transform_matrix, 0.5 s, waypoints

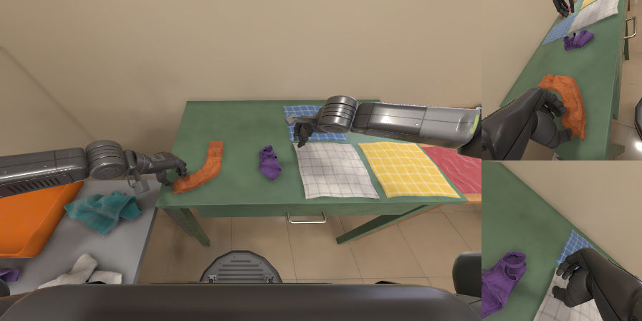R 502 -214 967, 0 -1 -100, 100 1 0, 20, tips 15 29 124, 21 64 125, 4 65 125, -13 65 121, -28 67 109. L 372 223 915, 0 0 -100, -72 69 0, 30, tips 15 -24 125, 21 -69 126, 4 -69 126, -13 -70 122, -27 -72 109. Base. Head 0 52. Camera 75 0 1415, 60 0 -80, 0 -100 0
right matrix: -0.012 1.000 -0.005 0.502 1.000 0.012 -0.005 -0.214 -0.005 -0.005 -1.000 0.967; gripper: 0.020; thumb: 0.015 0.029 0.124; index: 0.021 0.064 0.125; middle: 0.004 0.065 0.125; ring: -0.013 0.065 0.121; little: -0.028 0.067 0.109
left matrix: -0.689 -0.725 0.000 0.372 -0.725 0.689 -0.001 0.223 0.001 -0.001 -1.000 0.915; gripper: 0.030; thumb: 0.015 -0.024 0.125; index: 0.021 -0.069 0.126; middle: 0.004 -0.069 0.126; ring: -0.013 -0.070 0.122; little: -0.027 -0.072 0.109
base: 0.000 0.000 0.000
head: -0.001 0.907

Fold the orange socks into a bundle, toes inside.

right thumb: 0.015 0.030 0.124
left matrix: -0.835 -0.551 -0.002 0.371 -0.551 0.835 -0.002 0.223 0.003 -0.001 -1.000 0.892; middle: 0.004 -0.069 0.125
base: 0.000 0.000 -0.001
